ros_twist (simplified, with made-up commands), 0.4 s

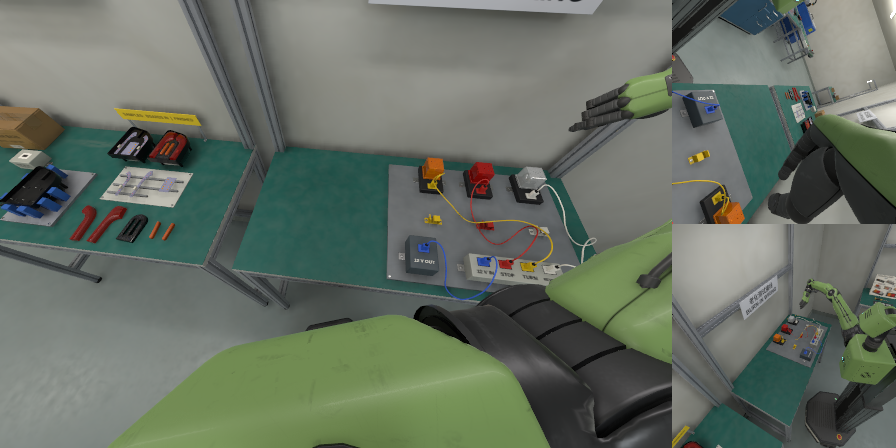R 419 -593 390, 49 8 -87, -7 100 5, 9, tips 15 30 124, 16 64 125, 6 43 75, -10 40 66. Base. Camera 113 -12 695, 48 -9 -87, -18 -98 0

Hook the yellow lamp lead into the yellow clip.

twist: {linear: {x: 0.005, y: -0.001, z: -0.015}, angular: {x: 0.00, y: 0.00, z: 0.00}}
gripper: {position: 0.009}
thumb: {thumb_x: 0.000, thumb_y: 0.000, thumb_z: 0.000}
index: {index_x: 0.000, index_y: 0.000, index_z: 0.000}
middle: {middle_x: 0.000, middle_y: 0.000, middle_z: 0.000}
ring: {ring_x: 0.000, ring_y: 0.000, ring_z: 0.000}
cmd_vel: {linear: {x: -0.001, y: 0.000}, angular: {z: -0.001}}
